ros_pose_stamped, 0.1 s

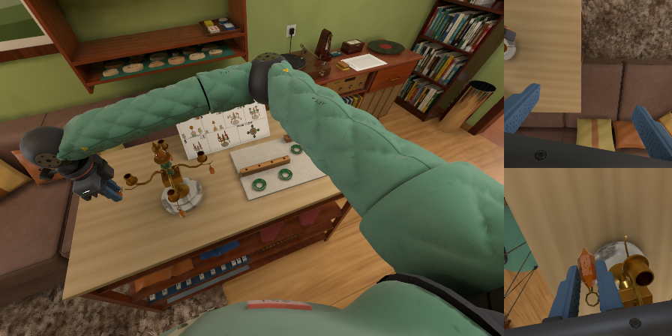R 518 294 210, 5 -10 -99, 98 20 3, 19. L 538 599 557, 0 0 -100, 0 100 0, 110. Base. Head -9 50. Camera 137 -61 708, 63 -8 -77, -16 -99 -3
right_pose: {position: {x: 0.5181, y: 0.2943, z: 0.2095}, orientation: {x: 0.630, y: 0.774, z: -0.023, w: 0.053}}
right_gripper: {position: 0.0195}
left_pose: {position: {x: 0.5382, y: 0.5989, z: 0.5568}, orientation: {x: 0.002, y: -1.000, z: 0.000, w: 0.001}}
left_gripper: {position: 0.1100}
base: {forward: 0.0000, left: 0.0000, turn_left: 0.000}
head: {pan: -0.163, tilt: 0.875}

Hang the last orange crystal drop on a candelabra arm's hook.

right_pose: {position: {x: 0.5299, y: 0.3251, z: 0.1862}, orientation: {x: 0.622, y: 0.779, z: -0.042, w: 0.070}}
right_gripper: {position: 0.0002}
left_pose: {position: {x: 0.5369, y: 0.5999, z: 0.5573}, orientation: {x: 0.002, y: -1.000, z: 0.000, w: 0.001}}
